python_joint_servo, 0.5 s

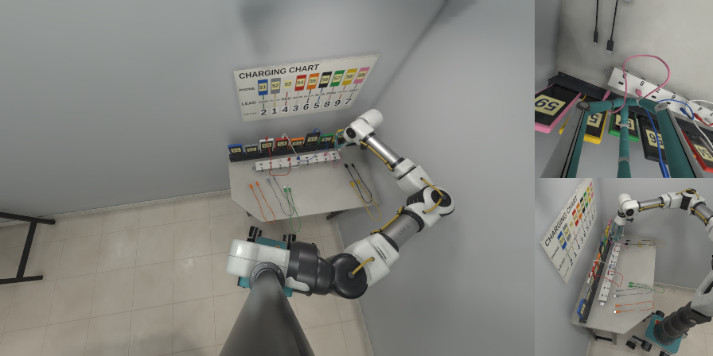R joints 85 50 -91 96 85 -74 -59, 657 -258 124, 15 14 -98, -26 96 10, 0, tips 0 -5 201, 4 3 201, -4 3 201. Torso joints 430. Base. Camera 39 2 1080, 35 8 -93, 20 -98 -1
arm.servo_j([1.481, 0.879, -1.584, 1.668, 1.489, -1.283, -1.033])
arm.gripper.move(0.000)
arm.move_thumb(0.000, -0.005, 0.201)
arm.move_index(0.004, 0.003, 0.201)
arm.move_middle(-0.004, 0.003, 0.201)
torso.move(0.430)
base.move(0.000, 0.000, 0.000)

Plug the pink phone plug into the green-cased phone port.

arm.servo_j([1.464, 0.959, -1.583, 1.767, 1.474, -1.274, -1.022])
arm.gripper.move(0.009)
arm.move_thumb(0.000, 0.008, 0.196)
arm.move_index(-0.011, -0.006, 0.195)
arm.move_middle(0.011, -0.006, 0.194)
